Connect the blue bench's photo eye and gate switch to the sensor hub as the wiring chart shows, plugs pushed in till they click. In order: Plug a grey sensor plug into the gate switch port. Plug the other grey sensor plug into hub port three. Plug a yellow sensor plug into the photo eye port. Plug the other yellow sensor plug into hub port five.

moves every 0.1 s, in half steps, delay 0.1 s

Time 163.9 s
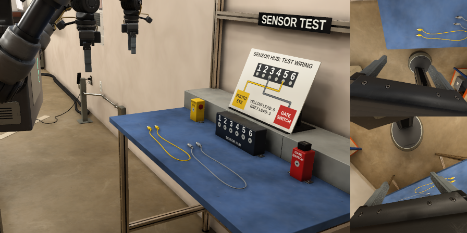C517 R427558574500600500478500598110e434477509 L452559690500600500522500402110e389489692

hold
B503500504
B512500516
B523501531
L505504506 B534501546
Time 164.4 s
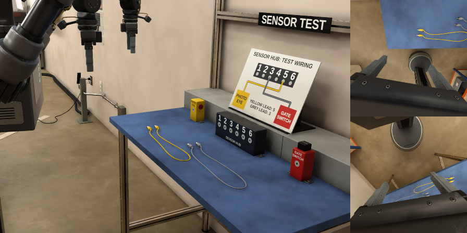C517 R429557576500600500475500597110e437477511 L450559693500600500525500403110e389489693

B543502556
R506502508 B551503566
L501502504 B554503571
B555504572
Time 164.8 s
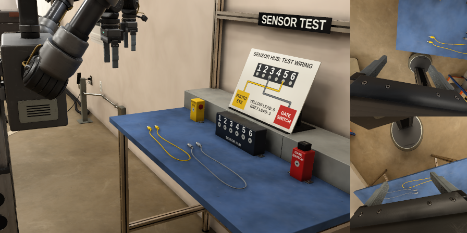C517 R446558597500600500458500591110e462477531 L446559716500600500542500409110e385489703

B553504571
B549503565
B542502554
B533502543
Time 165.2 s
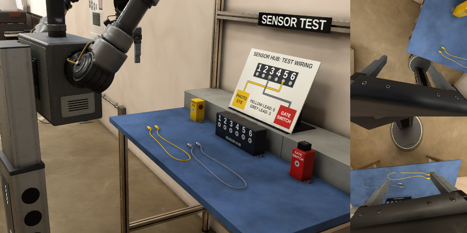C517 R458558623500600500441500581110e489477563 L435560740500600500559500419110e377489715

L498496494 B522501530
L497496492 B510501513
R495498491 L498496491
R497498490
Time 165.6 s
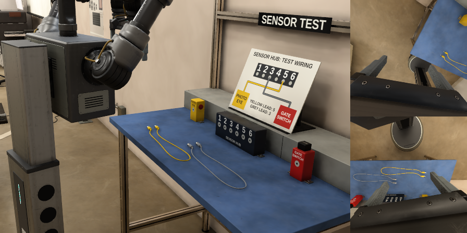C517 R462558634500600500435500576110e498477579 L430560748500600500565500424110e373489720

hold
hold
hold
hold
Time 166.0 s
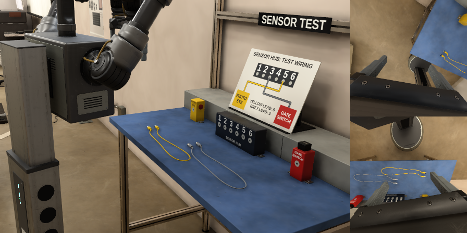C517 R461558633500600500435500576110e498477579 L430559747500600500565500424110e373489720

hold
hold
hold
hold
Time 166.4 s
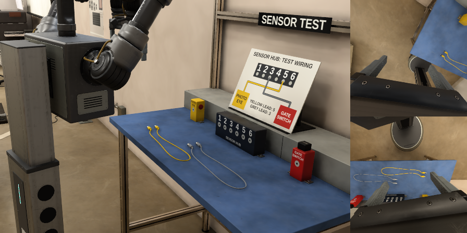C517 R461558632500600500435500576110e498477579 L429559747500600500565500424110e373489720

R519520498498516501493 B500500500
R538542493497534502482
R558562487498550504500
R573576486499562506482
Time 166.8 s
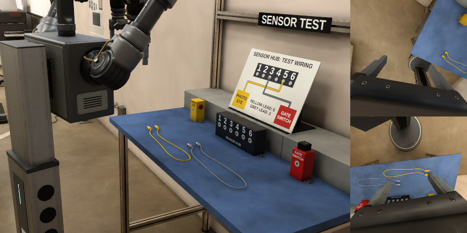C517 R466563632499600499448500586092e502480579 L429560747500600500565500424110e373489720

R583588482498570507500
R586592483498574507487e578570479
R589594483499578508500e576574470
R588594482501578507487e573578463
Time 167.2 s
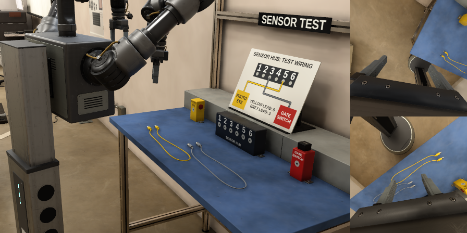C517 R484582628493600500498500600066e518493577 L430560747500600500565500424110e373489719

R588594482502578506500e568582456
R589594483504576505488e561584451
R589594483505576506500e555584446
R589594483508574507493e547582440
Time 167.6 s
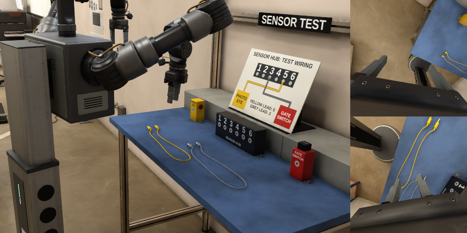C517 R502602625489599506552501586041e533511568 L429560747500600500565500424110e373490719

R587592484511572507500
R583588485512566508497
R577582485516558508500
R573576486519550508500
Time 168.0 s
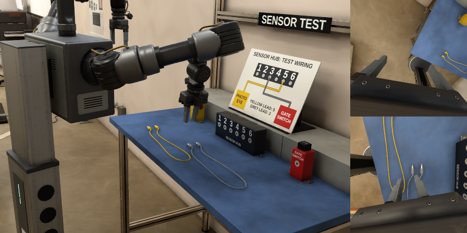C517 R520622621488598518587501550031e541528555 L429560747500600500565500424110e373489720

R559560491518538506500
R546544494515528503500
R524522499510516500500
hold
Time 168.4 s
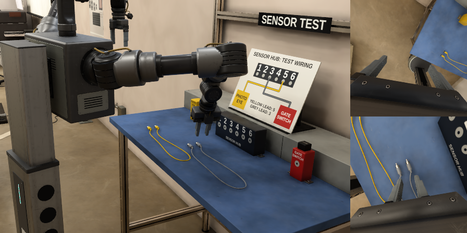C517 R531634619491594532597501525031e544543542 L430559747500600500565500424110e373489720

R500498503
hold
hold
hold
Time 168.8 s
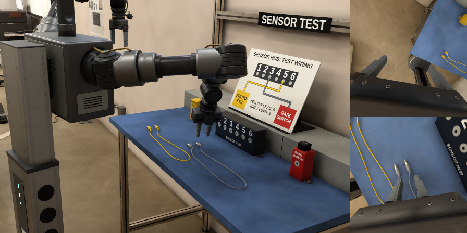C517 R532634619492594533597500525031e544544540 L429560747500600500565500424110e373489720

R498516514500492500500
R492534529500484500500
R491546537500480500500
R491544537500482500500
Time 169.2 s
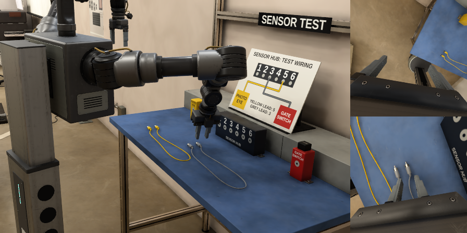C517 R531638623489594532595500532031e544546544 L429559747500600500565500424110e373489720

R494540528500486500500e502520542
R495534517e501518527
R496530508502498499500e501516514
R497524505
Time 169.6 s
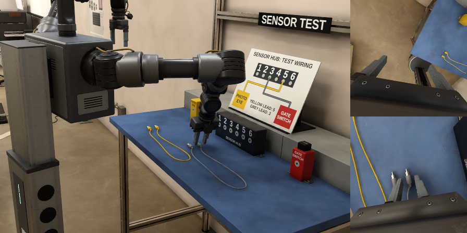C517 R530647628486594531592500539031e545550552 L429560747500600500565500424110e373489719

R498514504
hold
hold
R500500500500500500469
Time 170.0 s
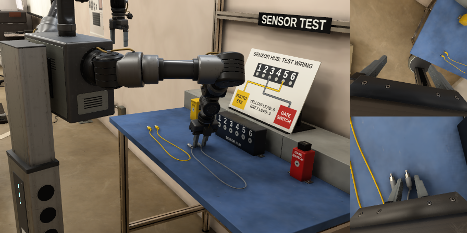C517 R529649629487594532592500539031e545552554 L429560747500600500565500424110e373489720

hold
hold
hold
hold
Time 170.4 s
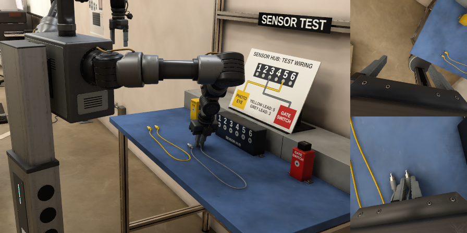C517 R529649629487594532592500540013e545552554 L429559747500600500565500424110e373489720

hold
hold
hold
hold
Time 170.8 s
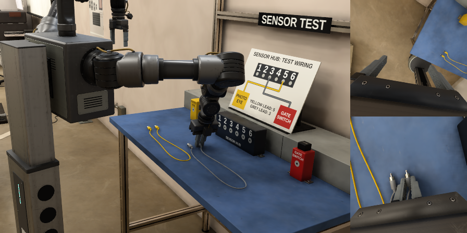C517 R529649629487594532592500539013e545552554 L429560747500600500565500424110e373489720

R507478489502506499500
R515454478502512496500
R524434463501518494500
R530428451502522493500
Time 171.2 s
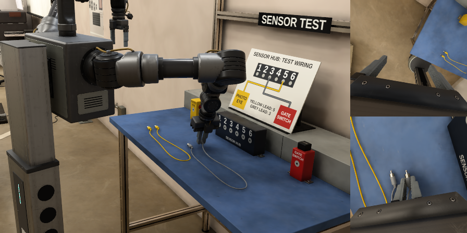C517 R532643626490594533594498534013e545550550 L430560747500600500565500424110e373489720

R543438432503532490500
R558456413502542486500e481478405
R568480400500550484500e477492403
R573494393499554483500e474502406
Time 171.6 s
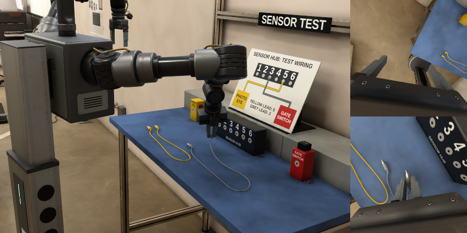C517 R542631611507593535599489509013e542543532 L429560747500600500565500424110e373489720

R575500389498556481500
R575500389495556481500
R575502389493556482500
R577500385492556483500
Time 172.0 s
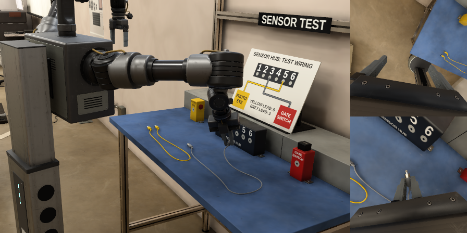C517 R558631587531591526592477470013e537545514 L429559747500600500565500424110e373489719

R577500385489556483500
R578500387489556483500
R577502388488556484500
R578502389484556487500
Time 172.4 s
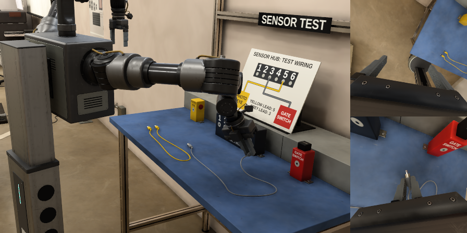C517 R574631563548588504570465438013e532548505 L429559747500600500565500424110e373489719

R577506403486550488500
R572512427487542490500
R563518463491526495500
R550522496495512497500
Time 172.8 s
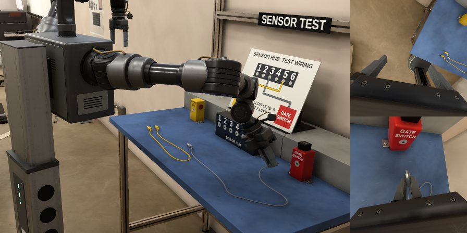C517 R589633545551584480543454422013e533549507 L429559747500600500565500424110e373489719

R532516511
R515506509
R505498503500500500500
hold
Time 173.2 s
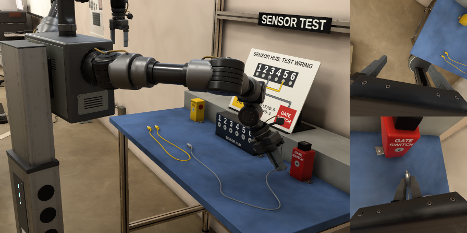C517 R595636546551583477541453422013e537550513 L430560747500600500565500424110e373489719

hold
hold
R514502512
R527502522
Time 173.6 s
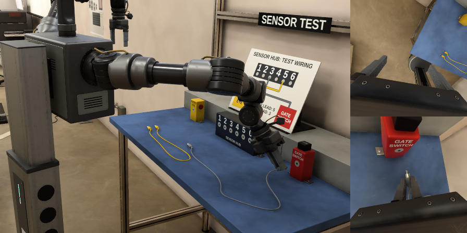C517 R595636546551583477541453422013e537550513 L429560747500600500565500424110e373489719

R535500528e515490542
R534498527e516494539
R530498522e512500531
R524500514e510502525
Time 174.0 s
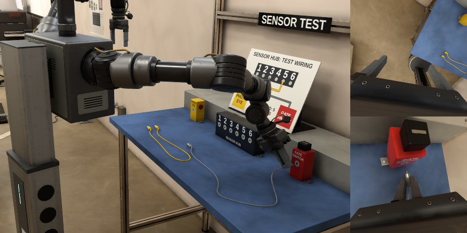C517 R602636552551583477541453422013e540549521 L430559747500600500565500424110e373489720

R519500511500498500500
R515498509
R513500507
R516500510
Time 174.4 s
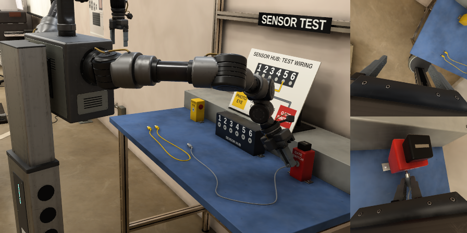C517 R606636553551583477541453422013e541549525 L429559747500600500565500424110e373489720

R519500511
R523500513
R522502511
hold
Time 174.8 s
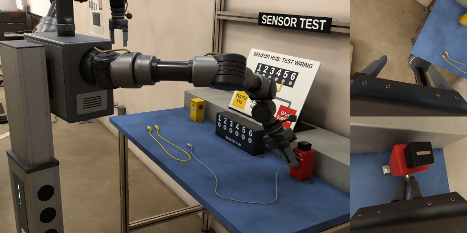C517 R607636554550584476542453422013e542549527 L429559747500600500565500424110e373489720

hold
hold
R505502503
R496502498
hold
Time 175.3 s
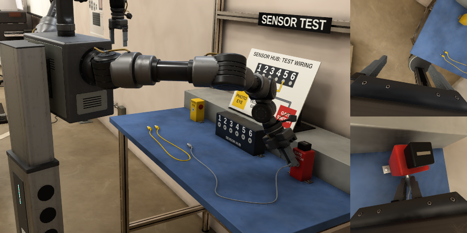C517 R607636554550583476542453422013e542549527 L429559747500600500565500424110e373489720

R494500499
hold
hold
R500498500500500500500
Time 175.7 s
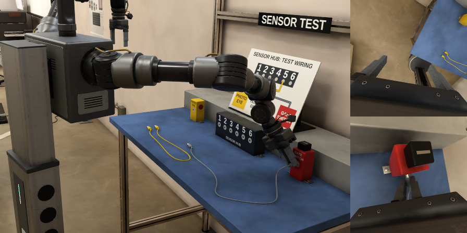C517 R607636554551583477541453422013e541549526 L429560747500600500565500424110e373489720

hold
hold
hold
R499500498500500500517
hold
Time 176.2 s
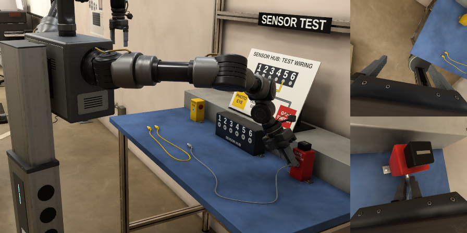C517 R607636554551583477541453422013e541549526 L429560747500600500565500424110e373489720

hold
hold
R498498501
R481486502501498502500 L498500501
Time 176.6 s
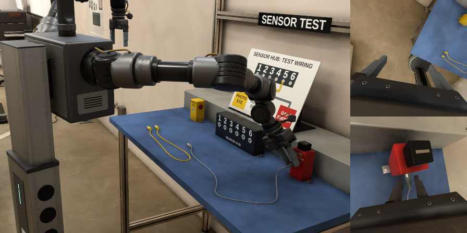C517 R607636554551583477541453422030e541549526 L429559747500600500565500424110e373489720

R461470503501492502500
R438458509501484502500
R419454521504476502500
R405470548509462508500
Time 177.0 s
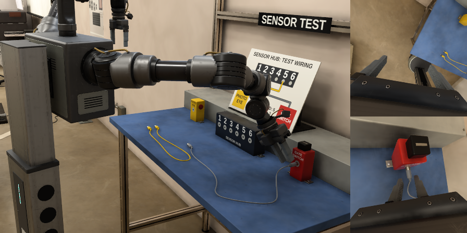C517 R600631555552583481546454424030e539547519 L429560747500600500565500424110e373489720

R399492572513450513500
R398508587512444516500e484502467
R396512591514442517500e489504476
R393512593512440518500e495502491
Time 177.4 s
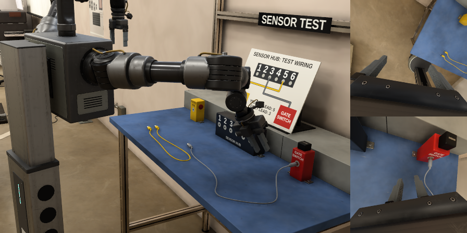C517 R580627568549587504571463440030e535547509 L429559747500600500565500424110e373489720

R393510590511440520500 L500500500
R393510590509440521500
R393510593507440522500
R393510593503440523500
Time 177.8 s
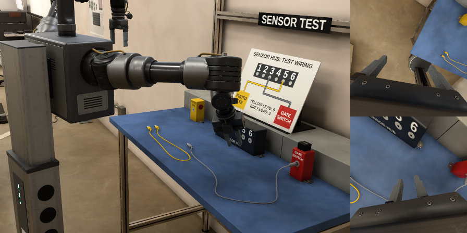C517 R554630589527592529596479479030e536547512 L429559747500600500565500424110e373489719

R394510592500440523500e529490572
R399510588500442523500e529488584
R408508581499448518500
R424506565498458514500
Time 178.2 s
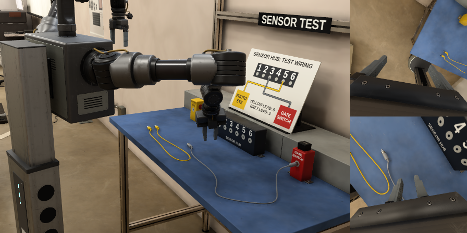C517 R536632605502594535599492515030e540545524 L429559747500600500565500424110e373489720

R442506549497468512500
R467502529499480508500
R486502511
hold
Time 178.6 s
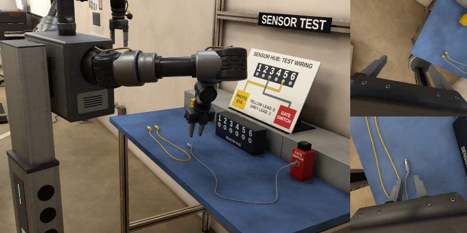C517 R523633616486594532592501539030e544545538 L429560747500600500565500424110e373489720

hold
R494518512500502500500
R490538526
R488548533499502498500
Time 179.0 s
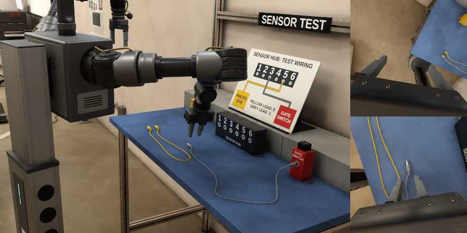C517 R522634617486594532592501539030e544546539 L429559747500600500565500424110e373489720

R488548533499504498500e506522543
R490544526
R493536513
R495530507 L500498497
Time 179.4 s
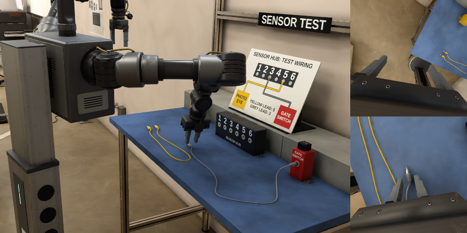C517 R520644624487594531593501537030e545552548 L429560747500600500565500424110e373489720

R498524504
R498514504 L499500498
hold
L498500501
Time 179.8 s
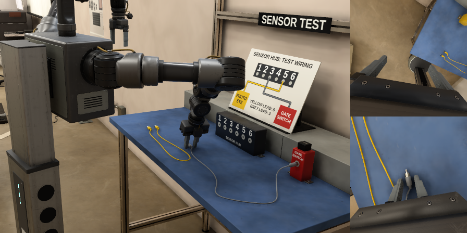C517 R520649625487594531593501537030e545555551 L429559747500600500565500424110e373489720

R500500500502500499470
hold
R500500500500500500500
hold
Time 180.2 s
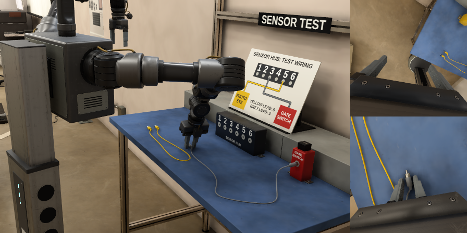C517 R519649625487594532593500537017e545556551 L429559747500600500565500424110e373489720

hold
hold
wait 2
R503476500500506500500
R506450501500514500500
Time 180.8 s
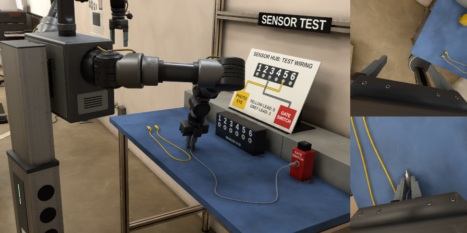C517 R519649625487594532593500537013e545555551 L429559747500600500565500424110e373489720

R511426501500524500500
R516422500500534500500e495446491
R521440504500544500500
R524464504498552501500
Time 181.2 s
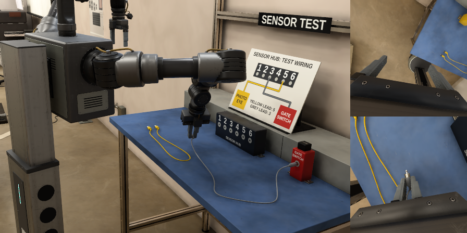C517 R522636625493594534598500521013e545547548 L429560747500600500565500424110e373489720

R528484506498558501500
R528496506500560500500
R527500504500560500500
R525500503500558500500
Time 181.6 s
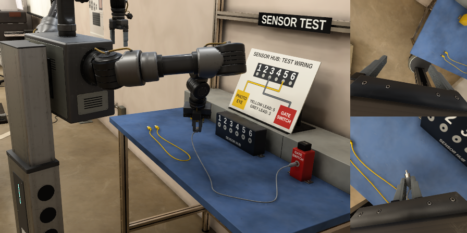C517 R527631626506594534598501480013e544543550 L429559747500600500565500424110e373489719

R527500504499560498500e498484542
R527500504499560498500e496482549
R528500506499558498500e496488547
R528502506500558500500e495492545
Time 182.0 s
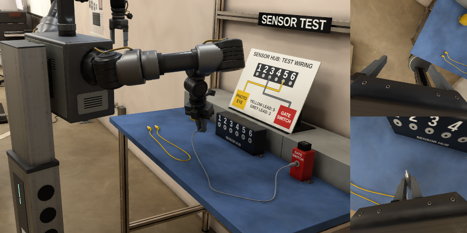C517 R533631627520594528581501441013e544541558 L429559747500600500565500424110e373489720

R532506508500552500500e493496546
R537512511500546500500
R541520516500532500500
R539524517499516498500
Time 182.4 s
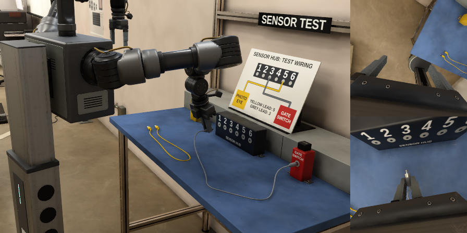C517 R541633630529594518550501414013e543542568 L429559747500600500565500424110e373489720

R528516513
R513506507
R505498503
hold
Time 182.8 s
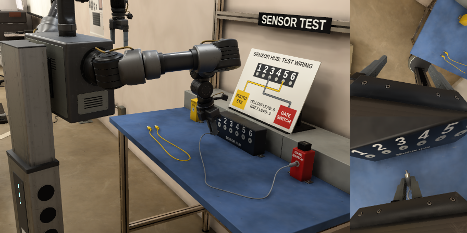C517 R546636632530594516547500412013e543543570 L429560747500600500565500424110e373489720

hold
hold
R517500505
R534500511
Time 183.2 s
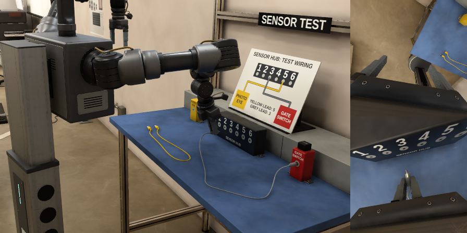C517 R546636632530594516547500412013e543543570 L429560747500600500565500424110e373489720

R542500515501502502500
R542500515
R537500514
R527500512
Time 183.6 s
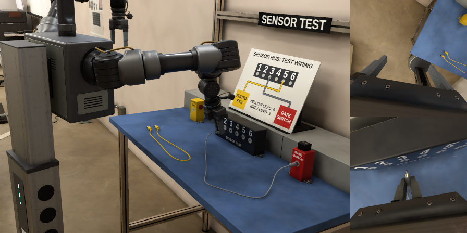C517 R554636635529594516546501411013e543544570 L429559747500600500565500424110e373489720

R520498509
R513498507
R513500507
R516500508
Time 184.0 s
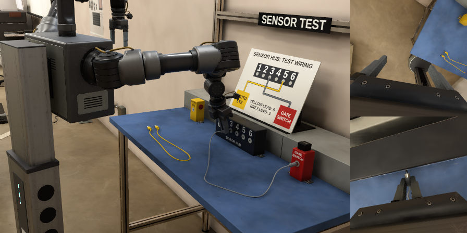C517 R559636637529594516547501412013e543545571 L429559747500600500565500424110e373489720

R520500509
R524500511
hold
hold
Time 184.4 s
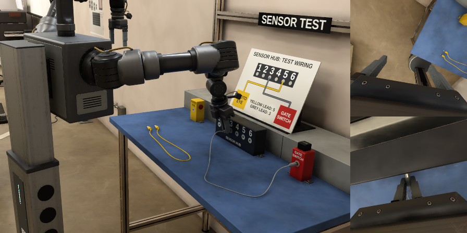C517 R560636638528595516547501412013e542545572 L429559747500600500565500424110e373489720

hold
R504500502
R498500497e500494497
R495500497e500494497
Re500498497
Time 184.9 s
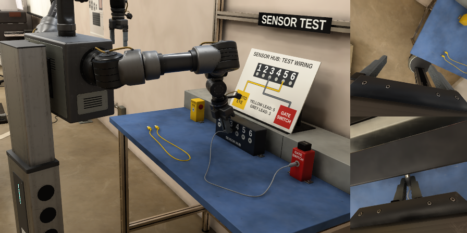C517 R560636638529594516546501411013e543545572 L429559747500600500565500424110e373489720

R496500495
R496500495500500500500
hold
hold
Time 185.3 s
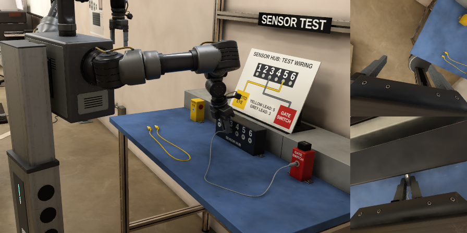C517 R560636638530594517547501412013e543545571 L429560747500600500565500424110e373489720

R499498498500500500500
hold
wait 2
R500500500
hold
